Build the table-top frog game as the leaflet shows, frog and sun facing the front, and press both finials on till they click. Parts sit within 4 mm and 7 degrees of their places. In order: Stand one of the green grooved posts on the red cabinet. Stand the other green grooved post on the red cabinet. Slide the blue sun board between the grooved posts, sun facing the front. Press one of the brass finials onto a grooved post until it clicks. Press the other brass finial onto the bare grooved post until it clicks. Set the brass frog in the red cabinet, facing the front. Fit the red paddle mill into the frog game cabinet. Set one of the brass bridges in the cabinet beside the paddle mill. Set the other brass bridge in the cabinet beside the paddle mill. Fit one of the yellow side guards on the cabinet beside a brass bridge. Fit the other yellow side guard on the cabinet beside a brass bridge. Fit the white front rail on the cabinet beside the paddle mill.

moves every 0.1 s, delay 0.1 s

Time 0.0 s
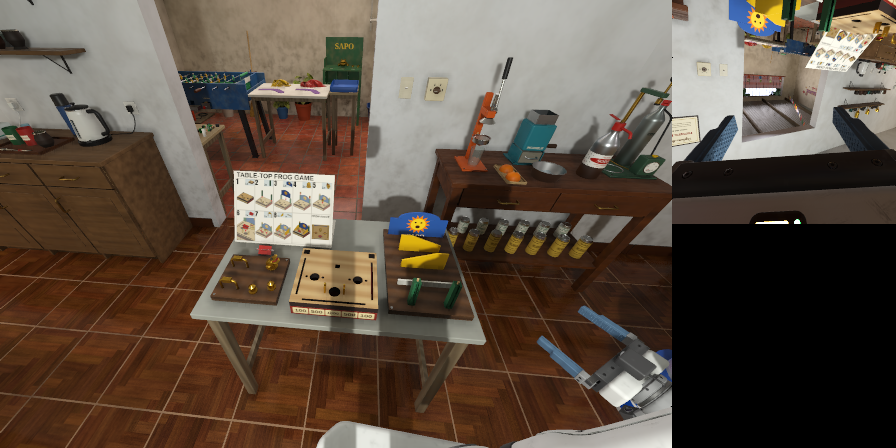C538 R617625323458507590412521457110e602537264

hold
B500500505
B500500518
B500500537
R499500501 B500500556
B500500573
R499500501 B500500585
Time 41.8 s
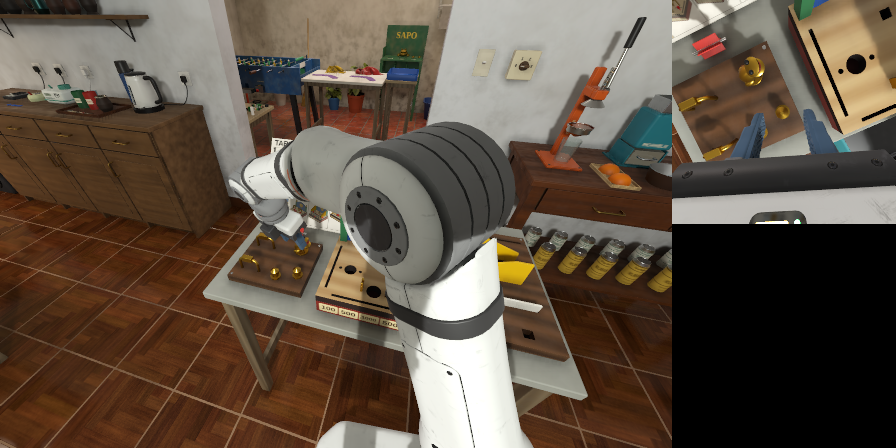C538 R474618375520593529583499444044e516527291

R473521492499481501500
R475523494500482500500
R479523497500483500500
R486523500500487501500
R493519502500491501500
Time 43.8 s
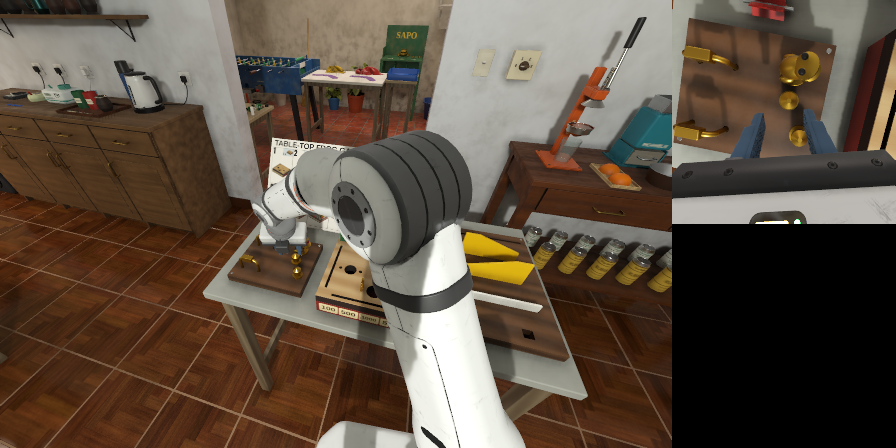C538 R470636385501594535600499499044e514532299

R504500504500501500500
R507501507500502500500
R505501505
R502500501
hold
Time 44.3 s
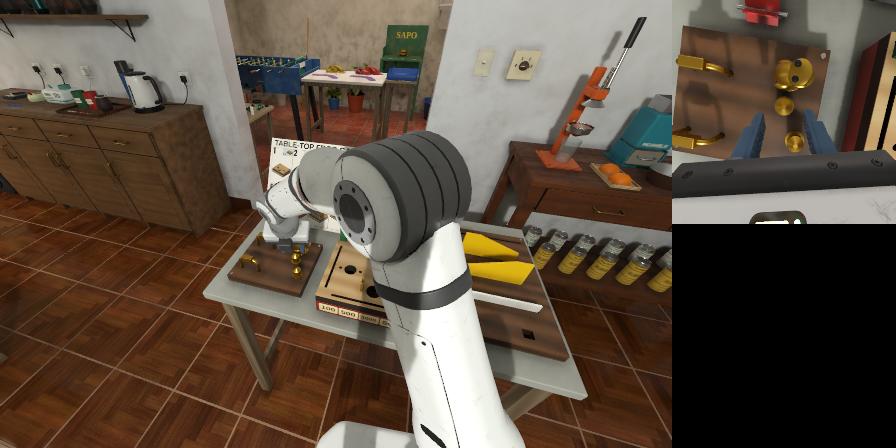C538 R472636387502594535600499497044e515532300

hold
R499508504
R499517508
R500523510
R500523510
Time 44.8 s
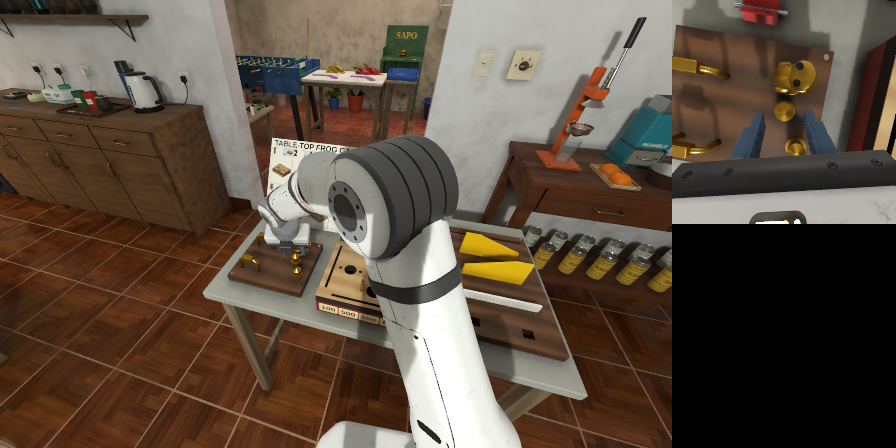C539 R472641389502594535600499497044e514534303

R500519508
R500514506500500501460
R501507503500500501460
R500503501501500500460
R500500500501500500461
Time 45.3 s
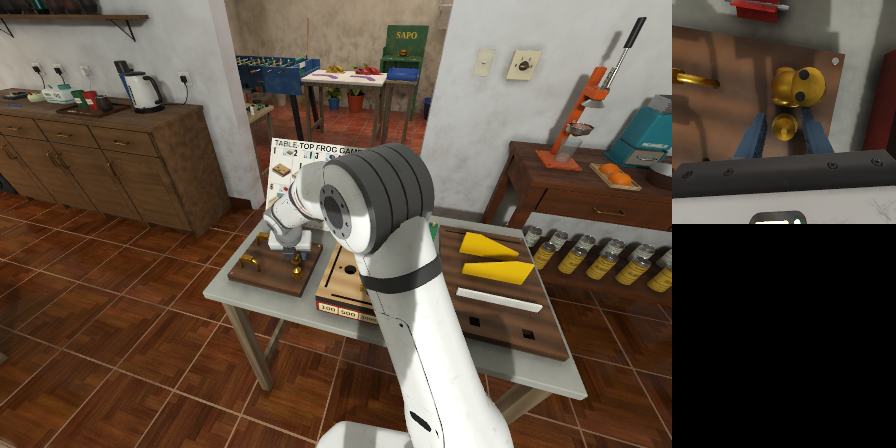C538 R472649393501594535600500497035e511538308

R500499499500500500500
hold
R500500500
hold
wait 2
R500494500
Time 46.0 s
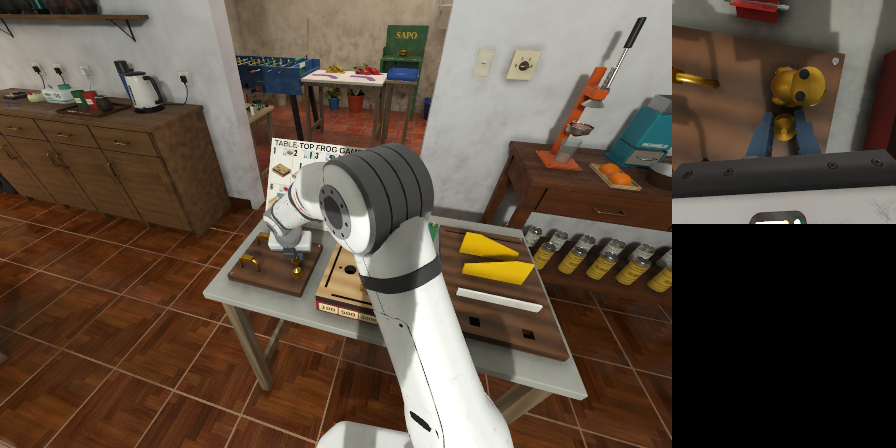C538 R472649392501594535600500497023e511538308

R501487499
R507480495
R516476491500501500500
R527471486500502500500
R535469483
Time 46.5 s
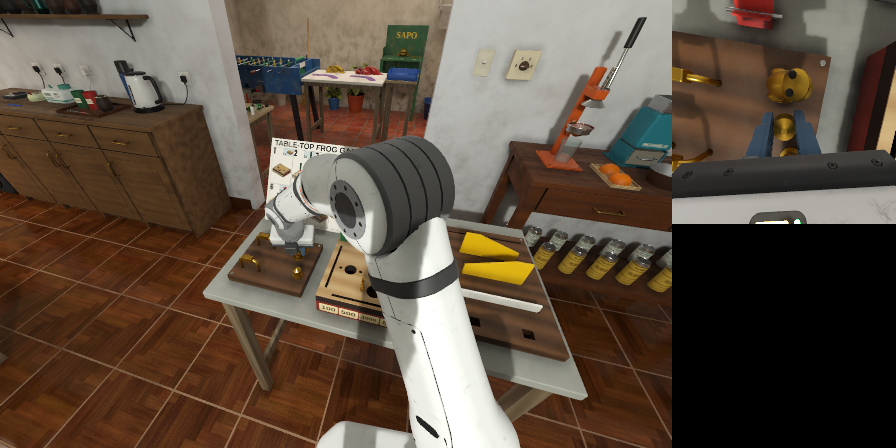C538 R475641391501594535600500497023e515534304

R541468484500502500500
R543469486499502499500
R544470488499503499500
R545471491
R546472493500502500500
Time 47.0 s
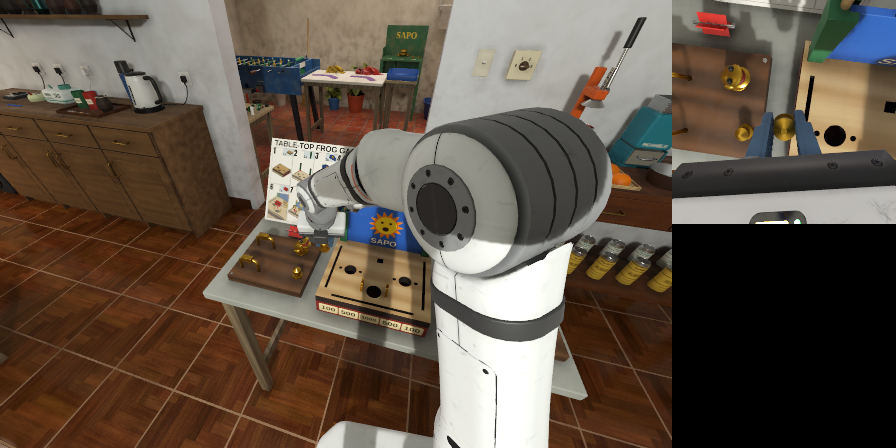C538 R497624382503594535600500493023e529523288

R547472495500502500500
R548473497500502499500
R548474499500503499500
R548475501
R549477503500502500500
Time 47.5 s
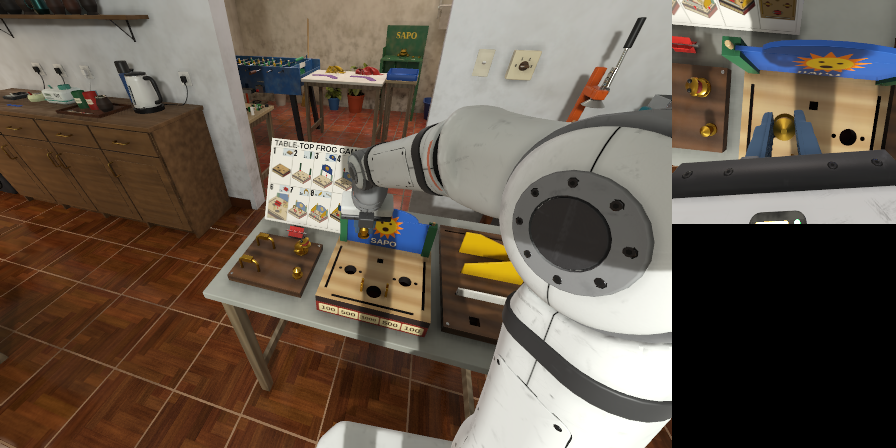C538 R523609380504594535599500489023e540519275

R550479506500502500500
R550481509500502499500
R551485511500503499500
R551490513
R547499514500502500500
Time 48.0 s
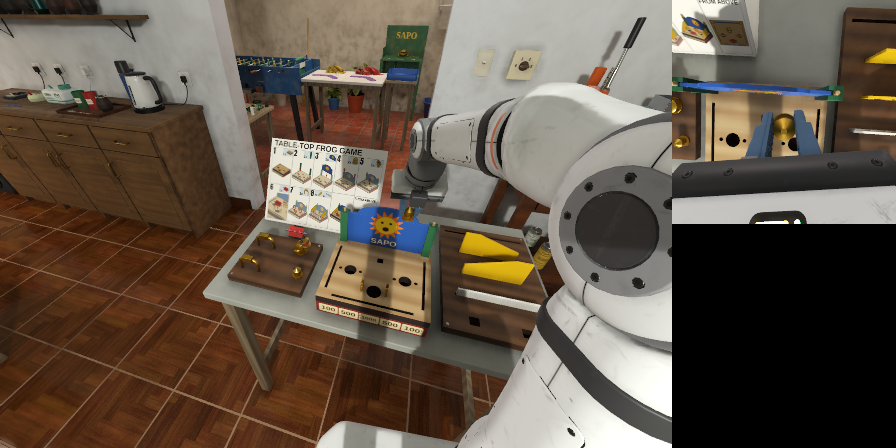C538 R550599383505594534599500485023e544519273

R539508513500502500500
R525516509
R513518505500501499500
R504512501
hold
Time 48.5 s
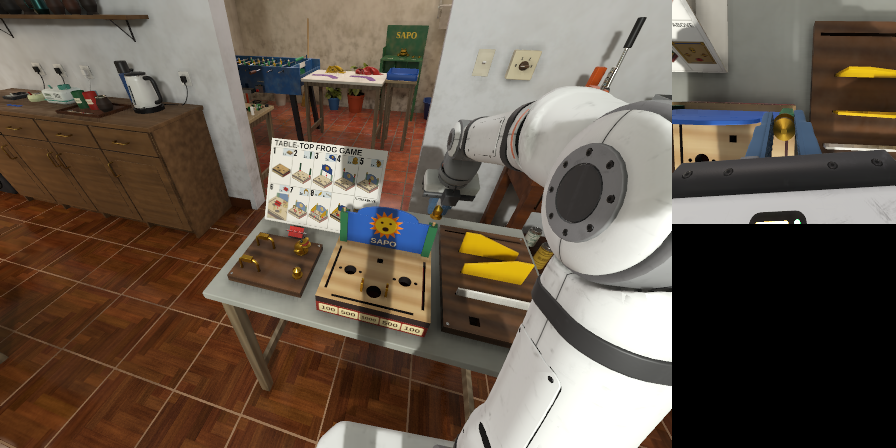C538 R568603388506594534598500483023e548520281

hold
R500499500
R500500500
R499501500
R498502499501500500500
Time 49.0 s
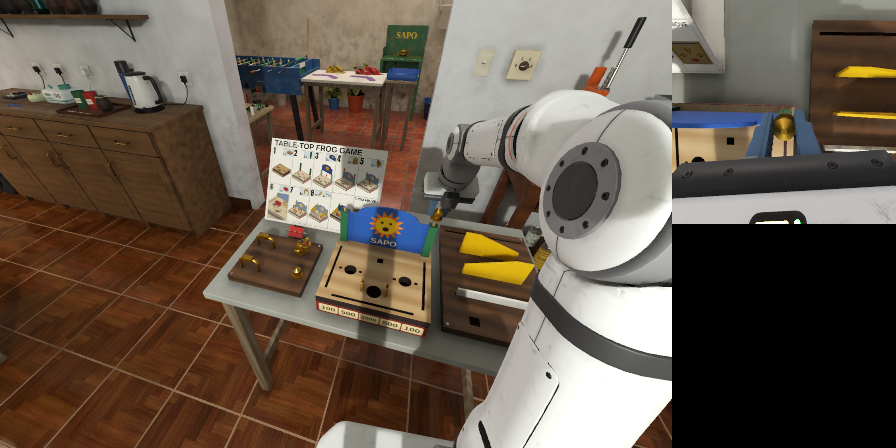C538 R568605389506594534598500482023e548520281

R499504499
R500504500
R500505500
R500505500
R500505500
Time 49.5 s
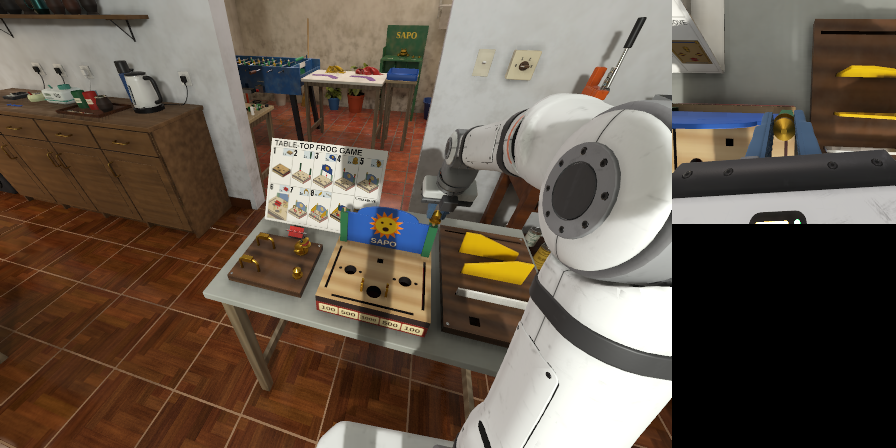C539 R568607388506594534598500482023e548521281

R500505500
hold
hold
hold
R500503500
R500507500
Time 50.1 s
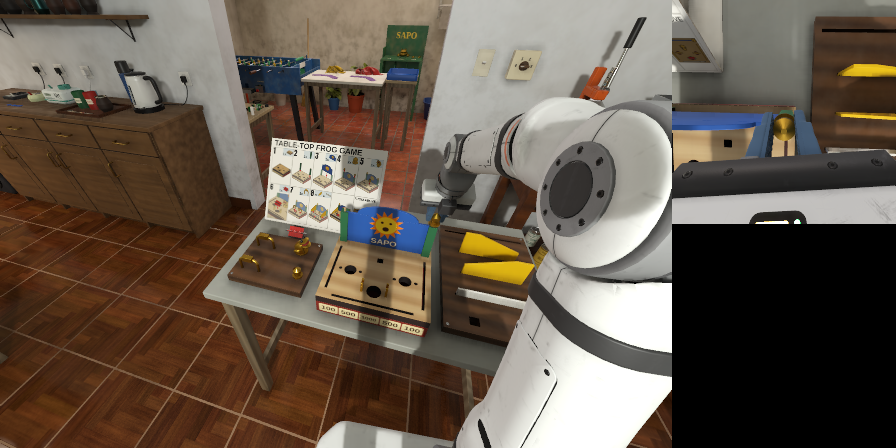C538 R568609388506594535598500482023e548521282

R500509500
R500512500
R500516501
R500520501
R500523501
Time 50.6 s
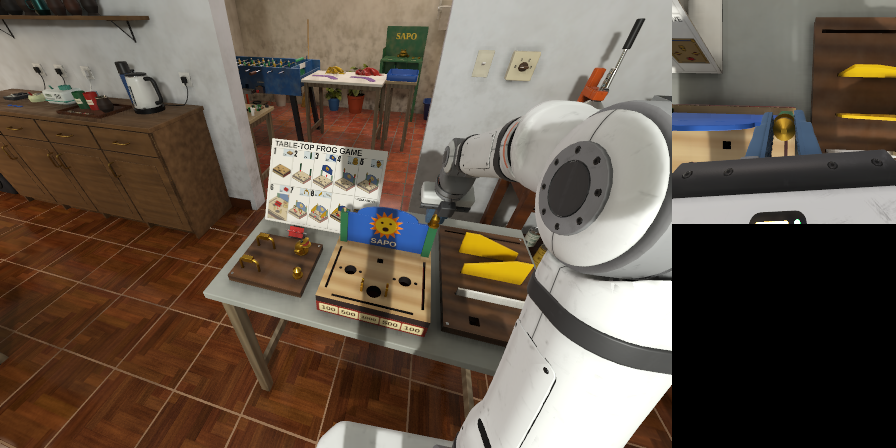C538 R568610389507593536598500482023e549521283

R500524501
hold
R500523501
R500518501
R500511500
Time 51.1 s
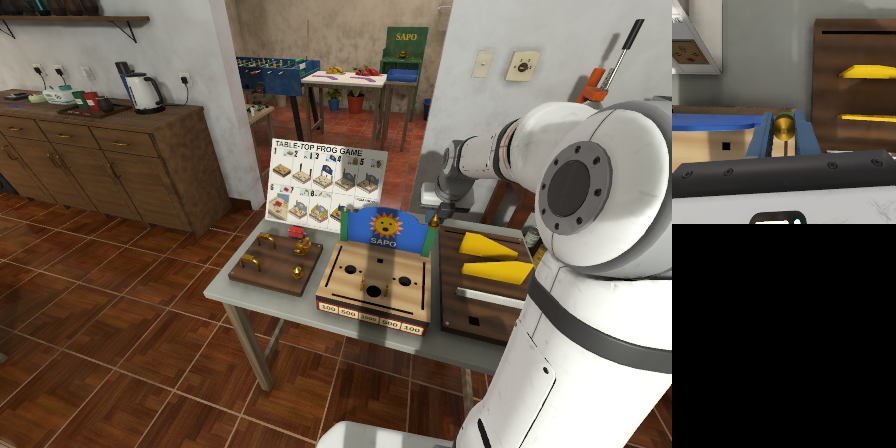C538 R568610390507593537598500482023e549521284

R500506500
R500501499
R500500499
hold
hold
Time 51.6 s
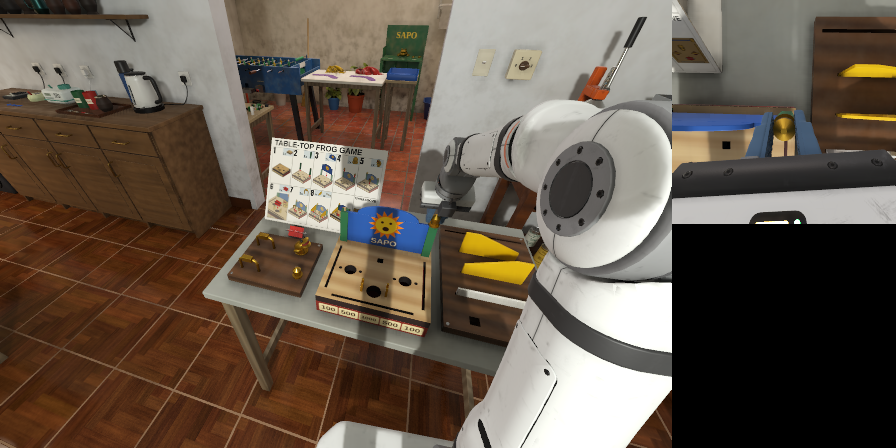C538 R568610388506593535598500482023e548521282

R500499499499500500515
hold
hold
R500498500
R499494499
R499490496
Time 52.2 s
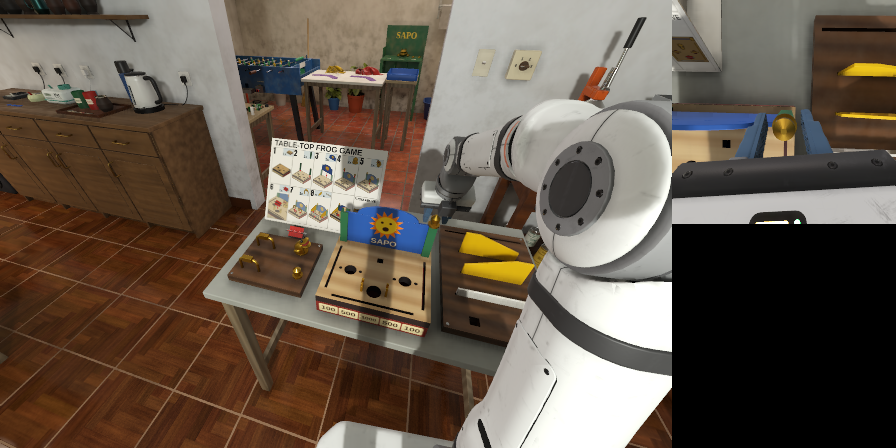C538 R568610388506594535598500482038e548521282

R499484493
R497480492
R490480490
R480484489500498500506
R466493488500496500500
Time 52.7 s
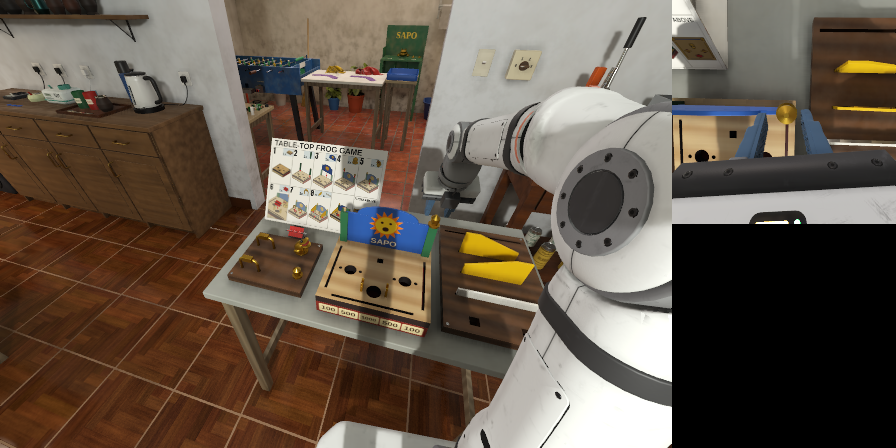C538 R566601385506594535598500482038e547519276

R455501488500494500500
R450507488499493500500
R449510489499493501500
R449513491500493501500
R448515492500493500500
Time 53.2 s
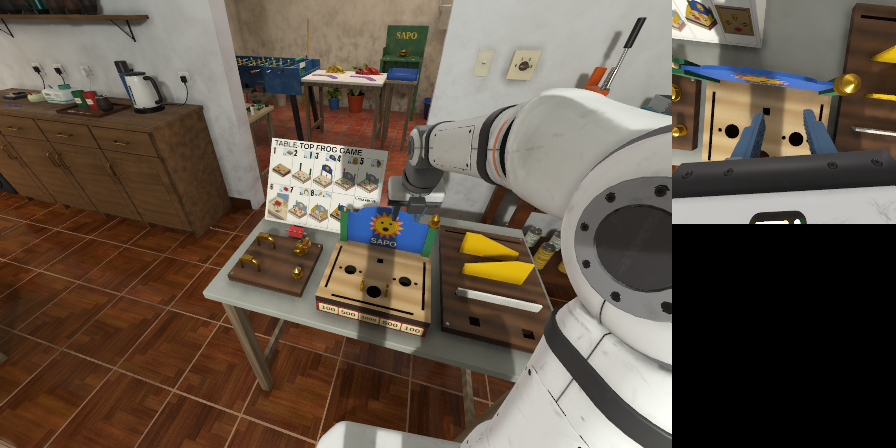C538 R542601379503594534600500493044e543518269

R449516492500493500500
R450517492500493501500
R450518493500493501500
R450520494500493501500
R450522494500493501500
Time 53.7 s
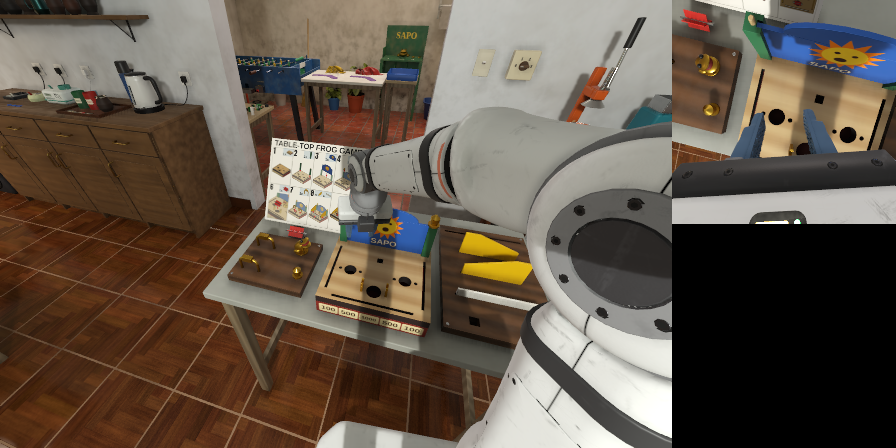C538 R514610375499594535600499506044e539519272

R451522494500493500500
R452523495500493500500
R453526497500493501500
R457529499500493501500
R463530501500493500500
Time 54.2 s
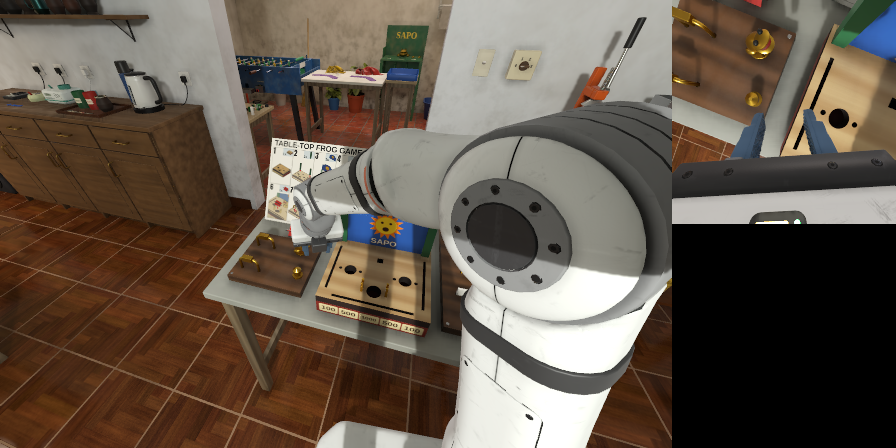C538 R487623372494594535598499519044e530521281

R474527503500495500500
R485522504500497501500
R495512503
R499504501
hold
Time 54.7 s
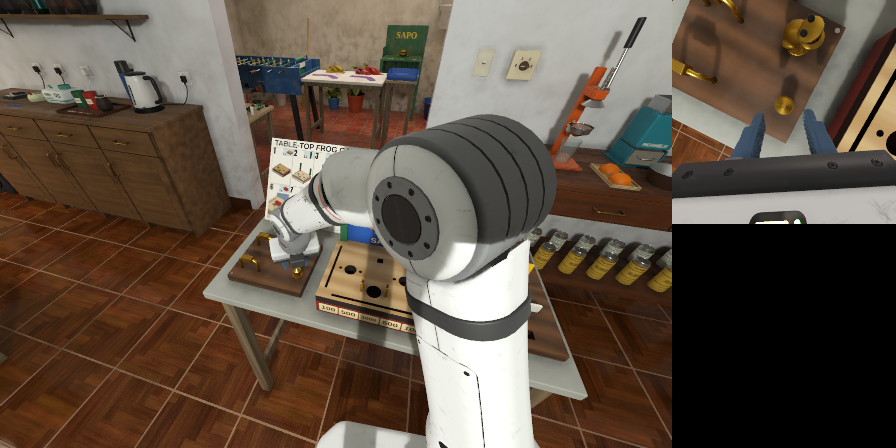C539 R475636373491594534596499527044e522526290

hold
R499507504
R498516508
R497523510
R497523510500501500500
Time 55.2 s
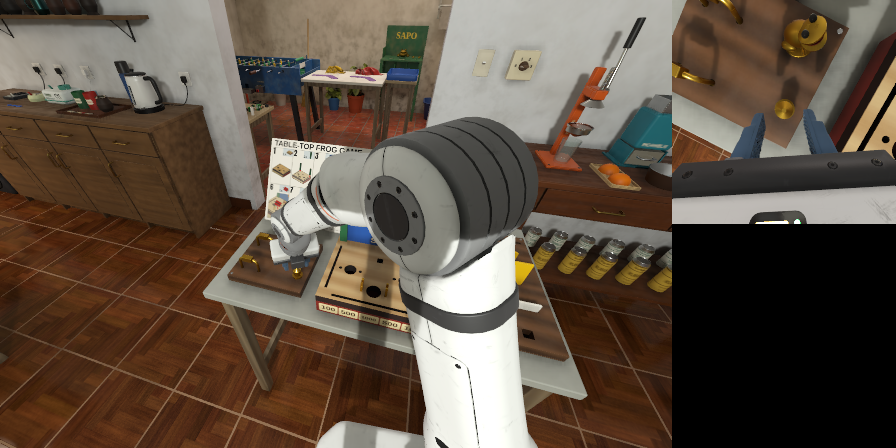C538 R475639375491594534596500527044e520527293

R498519507
R499514505500500500460
R500507503500500500460
R500503501500500500460
R500500500500500500467
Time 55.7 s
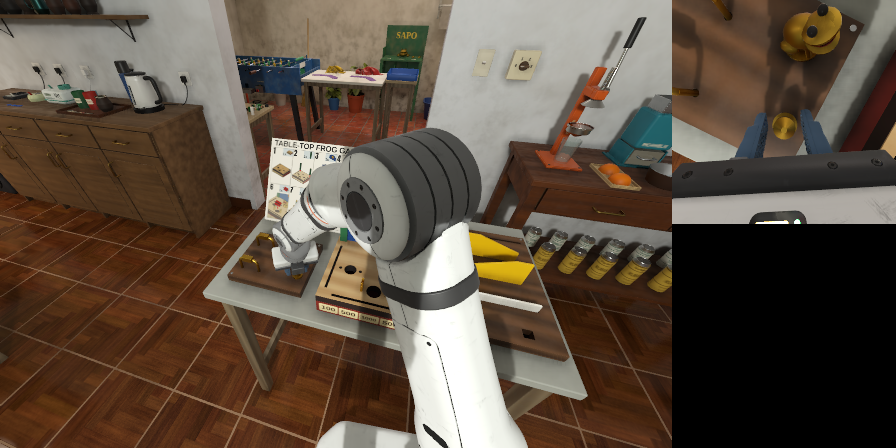C538 R474649379491594534597500526033e516531300

hold
hold
hold
hold
R500494500
R501487500
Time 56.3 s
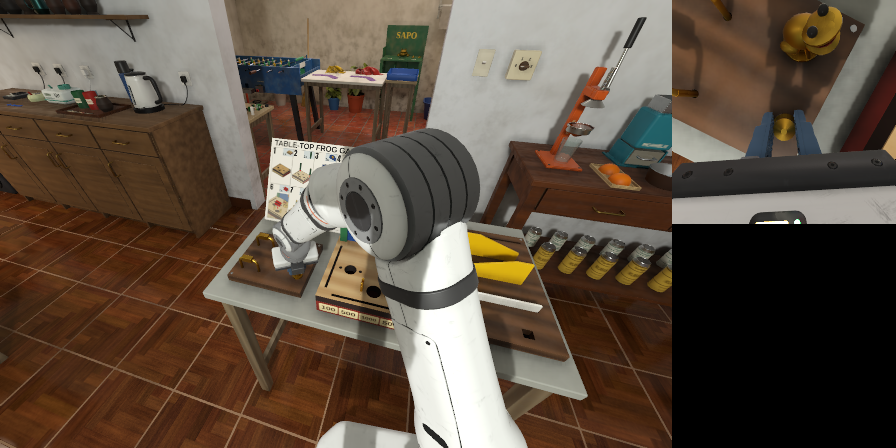C538 R474649379491594534597500526023e516531300

R503478502
R507470505
R513461510
R517456514
R521454516500501500500
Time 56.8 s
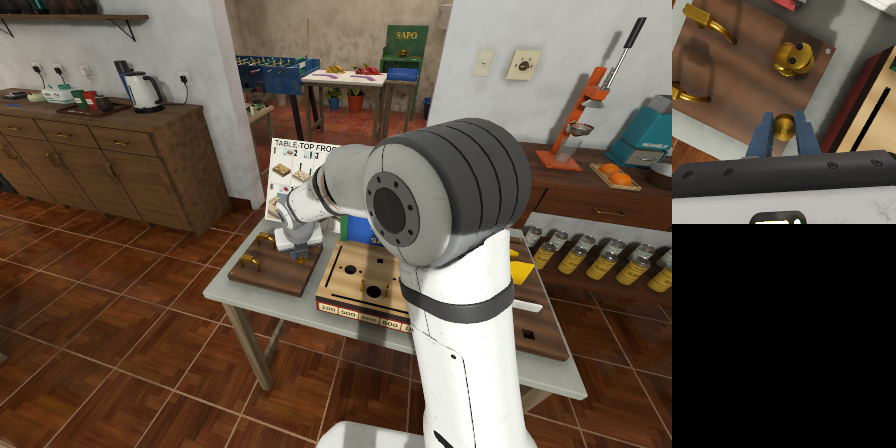C538 R478633382491594534597500526023e521527295

R523455518
R526457520
R528460522
R530464523500501500500
R532468525
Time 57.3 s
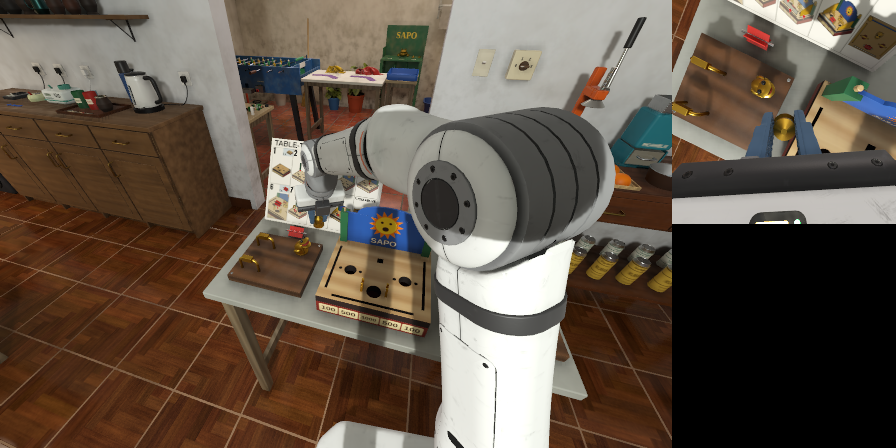C538 R492609393491594533597500525023e529524291

R534478526500501500500
R534489526
R525502519
R514511511
R506509504
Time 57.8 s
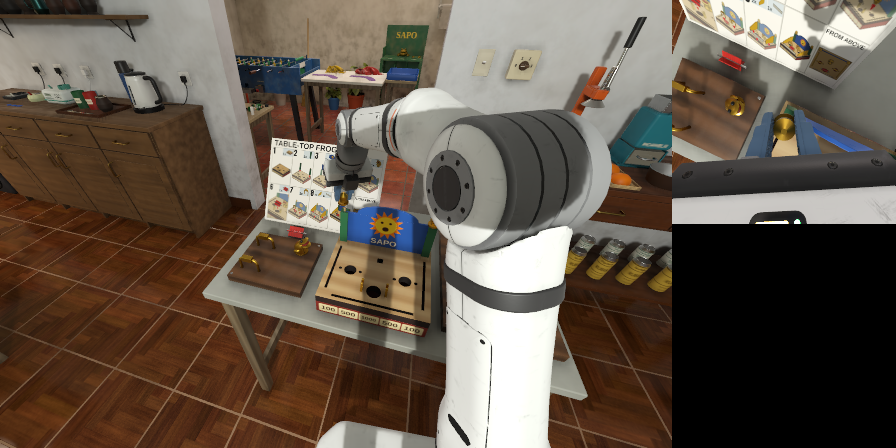C539 R508603404491594533597501524023e534526296

hold
hold
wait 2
R499501501
R499502501
R499503501
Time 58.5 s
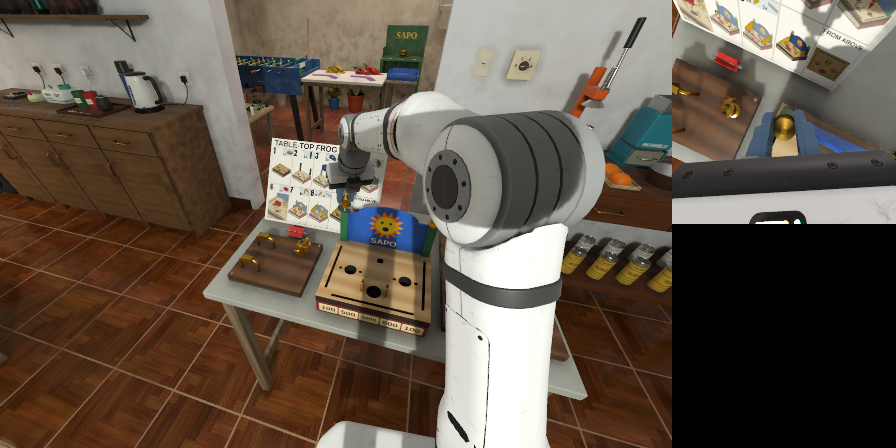C538 R508605405492594533597500524023e534526298

R500504500
R500505499
R500504500
R500503500
R500504500
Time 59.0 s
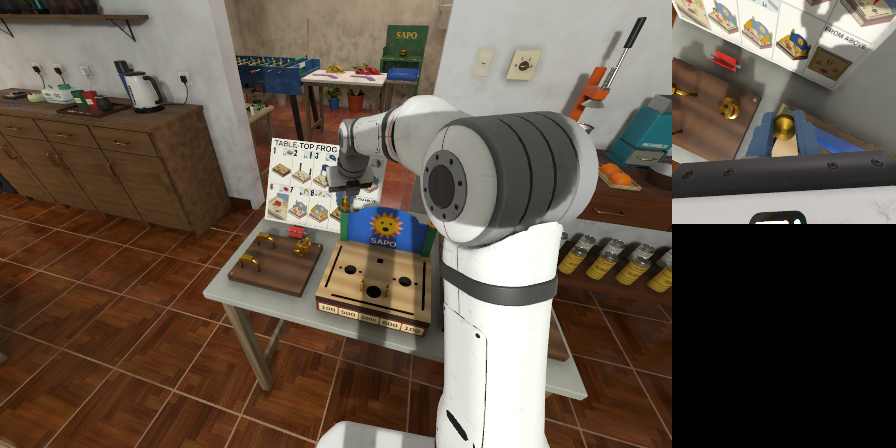C538 R508607405492594533597500524023e534527298

hold
hold
hold
R500503499
R500506500
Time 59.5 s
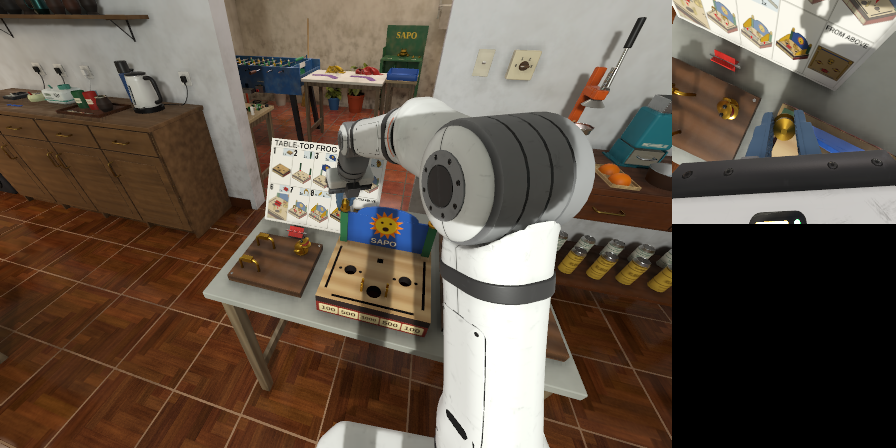C538 R508608405492594533597500524023e534527299

R500509500
R500510500
R500515500
R500519501
R500521501
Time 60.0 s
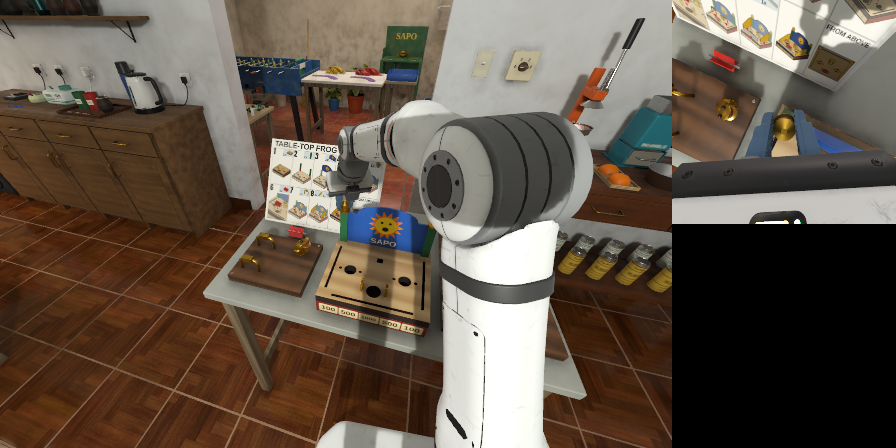C538 R508610406491593535597500524023e534527300

R499522502
hold
R500521501
R500516500
R500509500
R500504500
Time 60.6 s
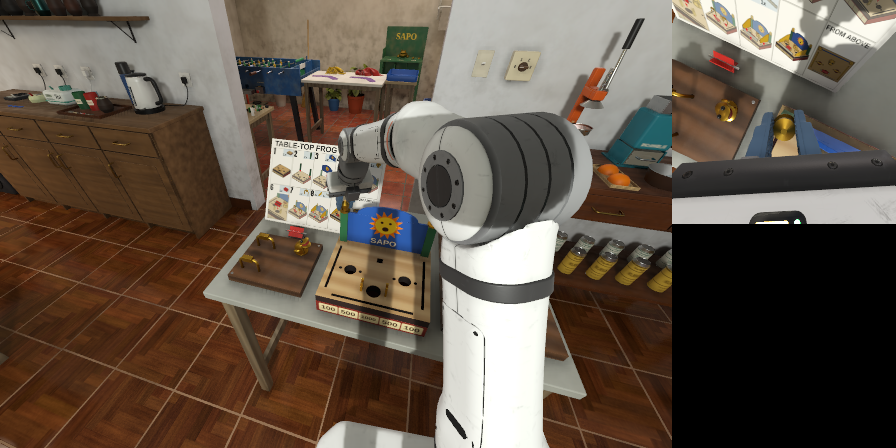C538 R508610406491593536597500524023e534527300

R500499499
R500498499
hold
R500498499
hold
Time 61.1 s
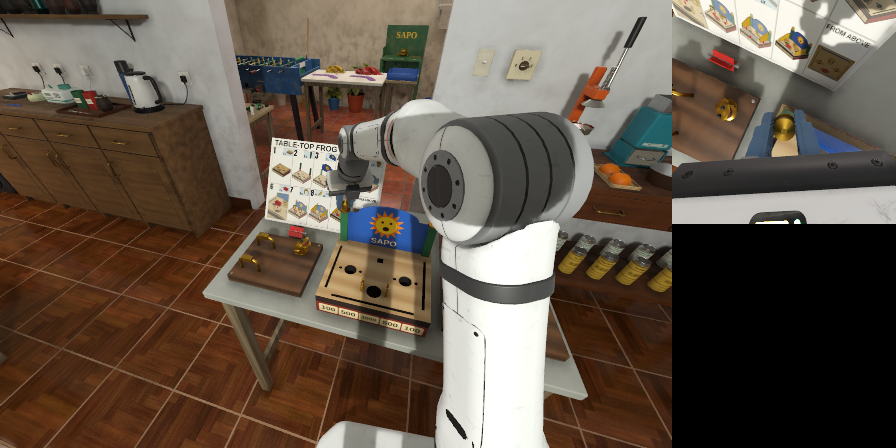C539 R508610406492594534597500524023e534527299

R500499499500500500515
R500499499
R500498499
hold
R500498500
R500495498
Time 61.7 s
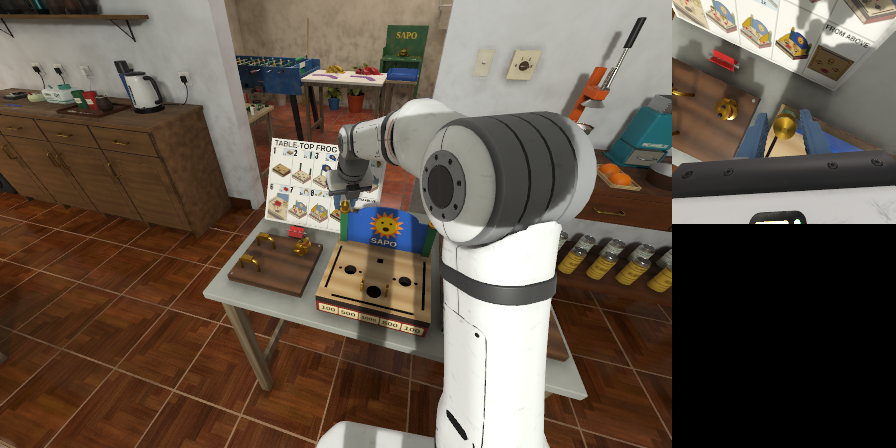C538 R508609405492594534597500524038e534527298

R501490496
R502484494
R501480494
R498481500499499500500
R494484507499496500518
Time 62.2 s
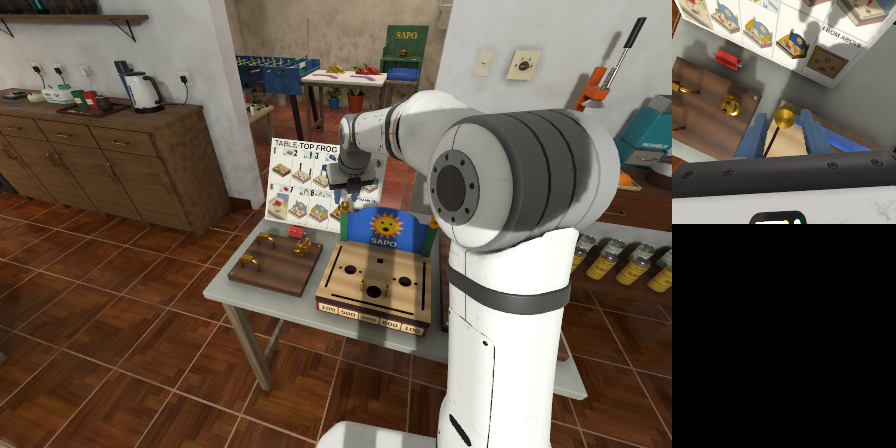C538 R509603403492594534597500524038e535525295

R487493512499490499500
R480500511499485499500
R476507505498483500500
R476512498498482500500
R477515493499482499500
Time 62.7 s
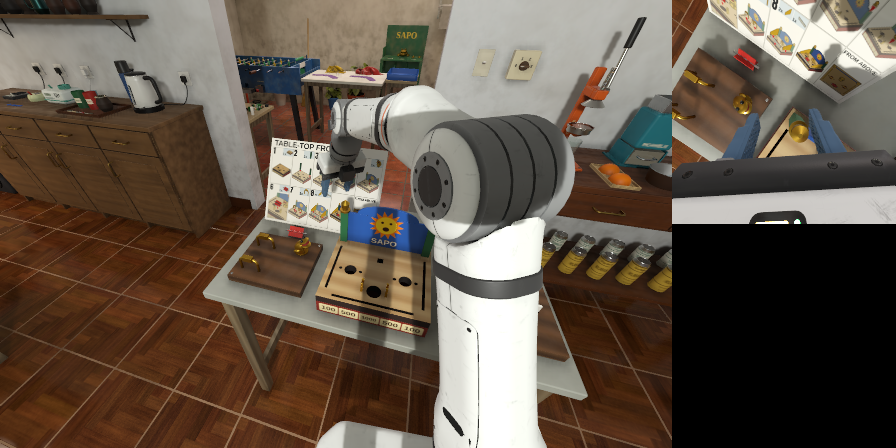C539 R501600407486595529590500543056e532528301

R478517491499481499500
R481519490498481499500
R483520490498482499500
R484522491499482499500
R485524492499481498500
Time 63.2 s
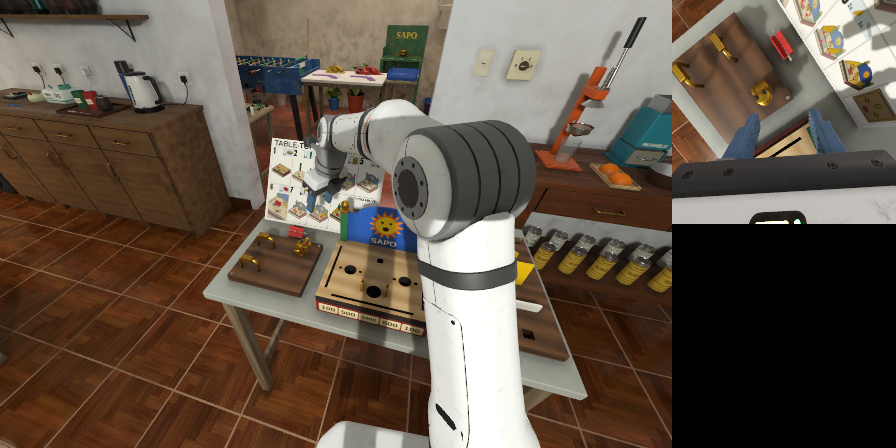C538 R489609403479596520570500572056e529531305

R487524493499481498500
R489525494499482498500
R491524495499483499500
R491523497499484499500
R493521499499487499500
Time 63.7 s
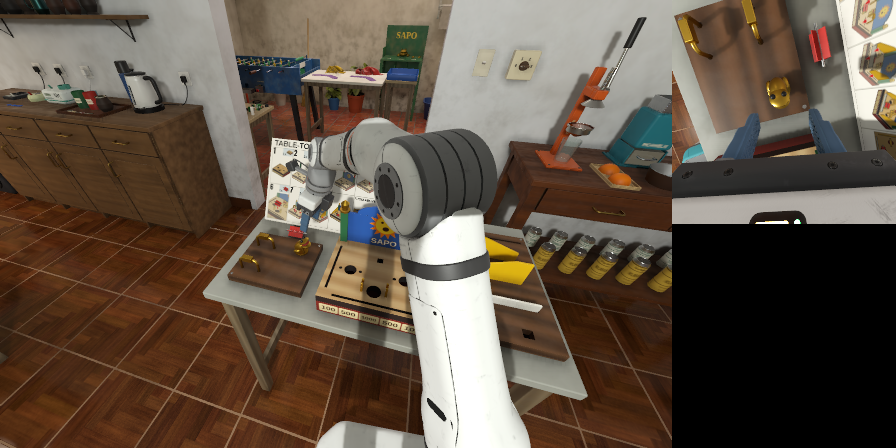C538 R483623399477597510541500591056e525535310

R495518499499491499500
R498510500
hold
hold
hold
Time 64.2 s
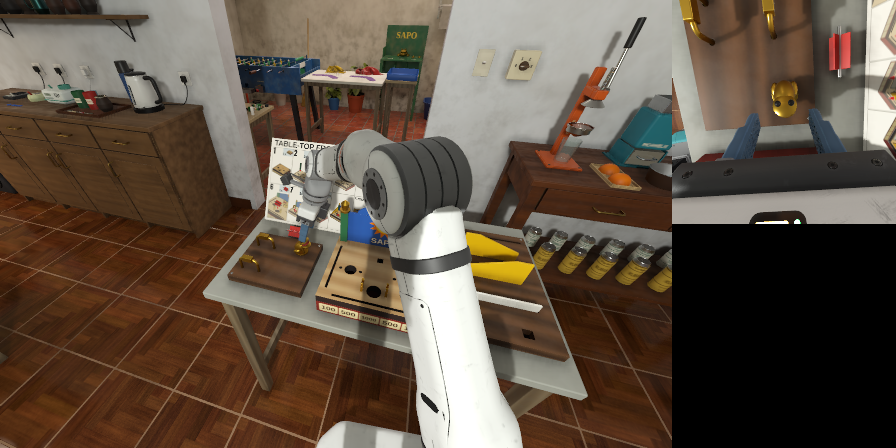C538 R480630399477597506528501596056e523538314

hold
R498509500501500500500
R495519501
R493526502501500500500
R493528502
R495523501
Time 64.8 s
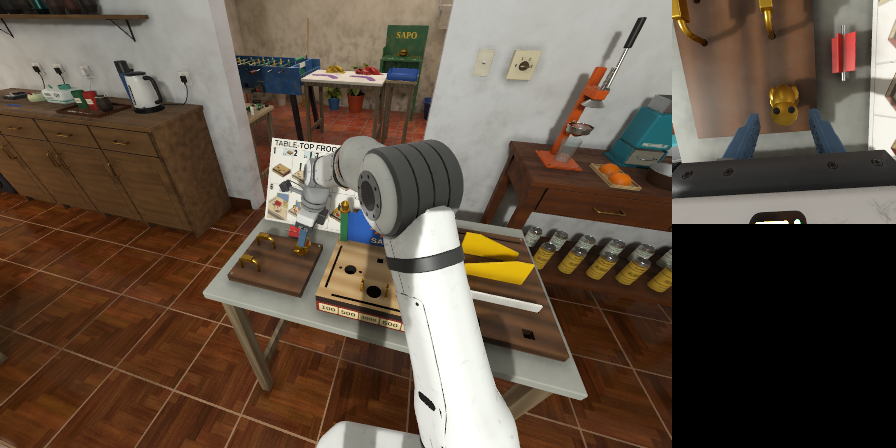C538 R479637400477597507528500596056e522540317

R496515501501500500460
R498507501501500500460
R499503500500499500460
hold
R500500500500500500460
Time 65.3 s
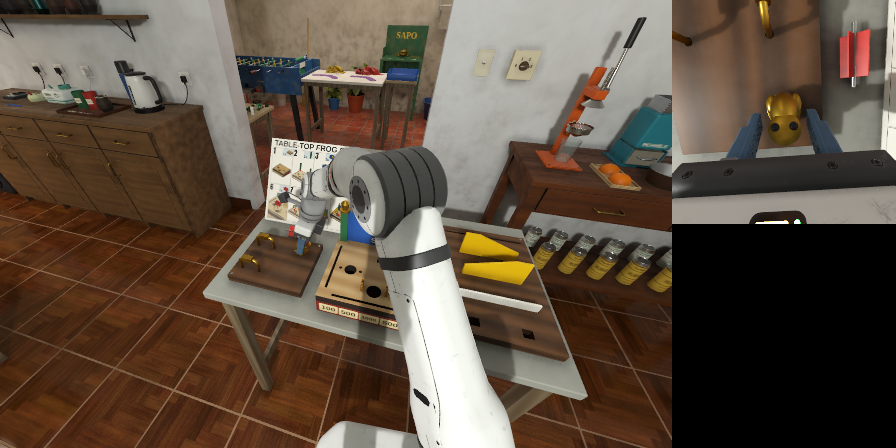C538 R477645400477597507527499596046e520543319

R500499500500500500463
hold
hold
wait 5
R500494500
R500489500
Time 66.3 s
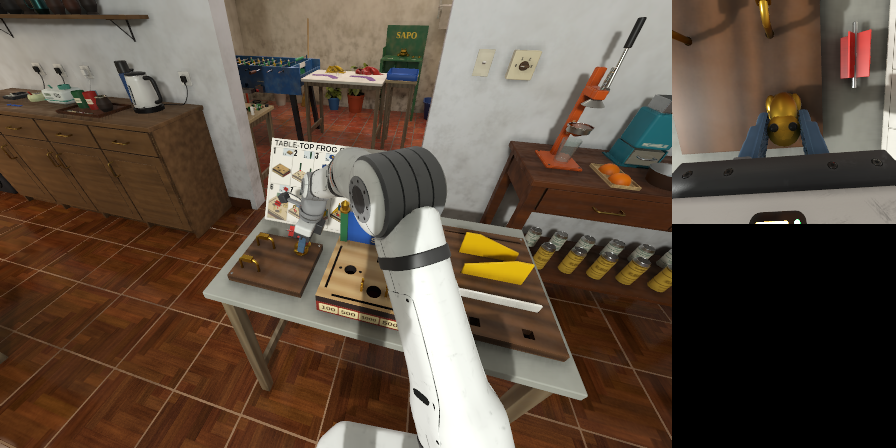C539 R477645400477597507527500596033e520543320

R501484499
R501479498500501500500
R502473496500505500500
R504470492500509500500
R508471488500513500500
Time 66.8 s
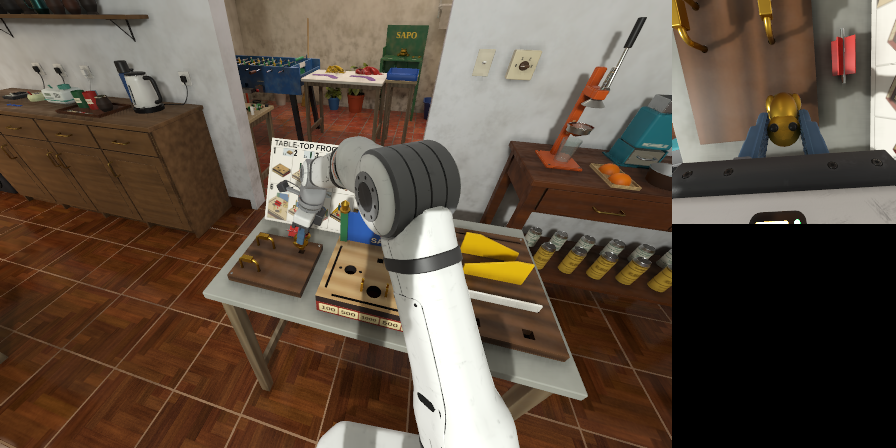C539 R477634399478597508532499595033e521540316

R512476484500517500500
R515480482500519501500
R517482481500519501500
R519485481499519500500
R521487481499519500500
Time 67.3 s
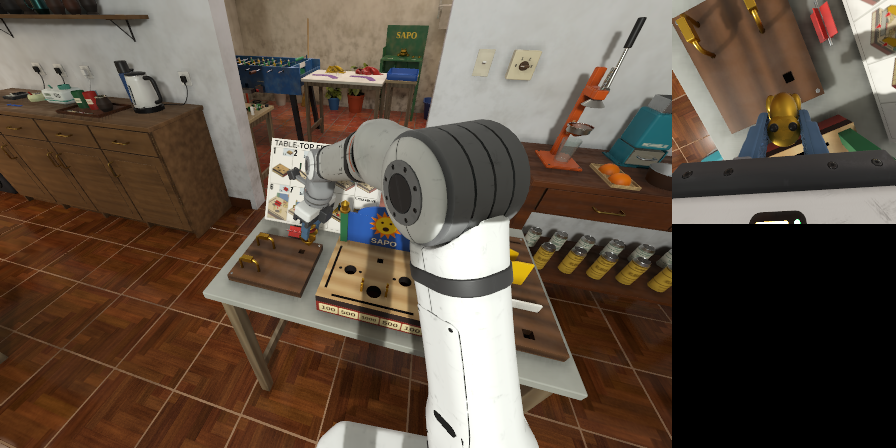C538 R485623390481597515561500579033e526530302

R522489482500518500500
R524489483500518500500
R525491484499519500500
R527492486499519500500
R529494487500519500500
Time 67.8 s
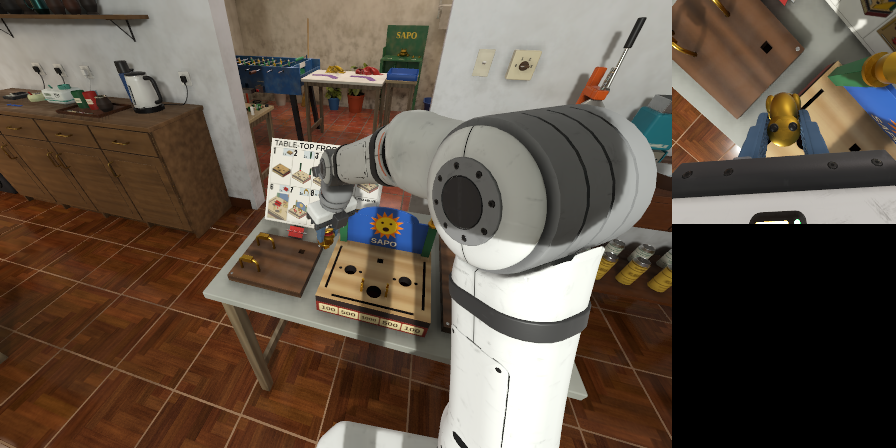C538 R498617381487597520585500553033e532523289

R530495489500519499500
R530496491499519500500
R530497494499519500500
R532499496500519499500
R531501498500518500500
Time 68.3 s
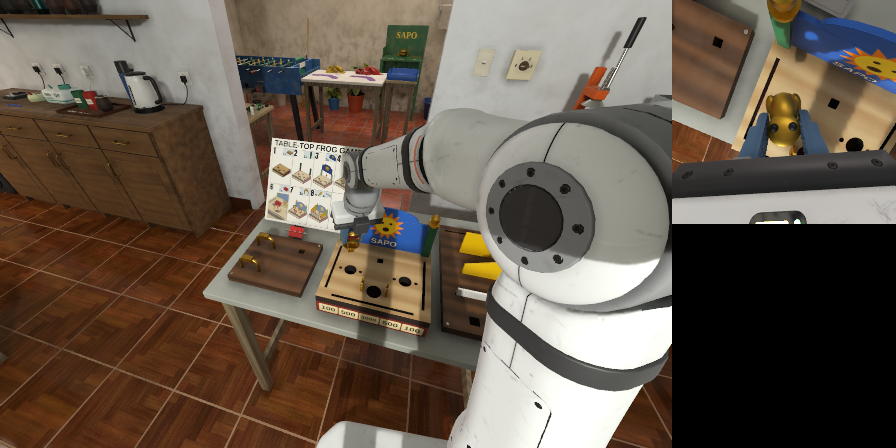C538 R514616376496597523598500519033e537520280

R531504500500518500500
R530506503500519500500
R527510505500519499500
R523514505500517499500
R516517504500513500500
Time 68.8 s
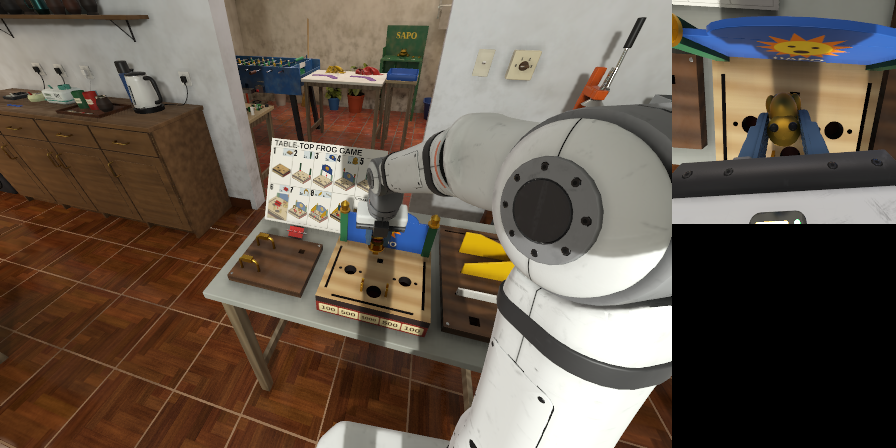C538 R530620377504597523599500483033e540520280

R509516502500509500500
R503509501
hold
hold
R500499500
